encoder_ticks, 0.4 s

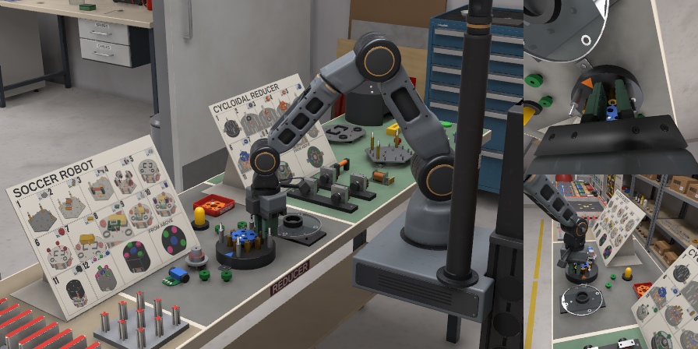R joints -33 23 116 0 41 146, 396 219 61, 0 0 -100, -92 39 0, 18. Torso joints 490. Base. Camera -544 1677 899, 51 -78 -37, -84 -54 -2
1671,2305,3372,2048,2519,3711,18,490,0,0,2048

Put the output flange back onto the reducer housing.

1670,2254,3347,2048,2597,3700,18,490,0,0,2048
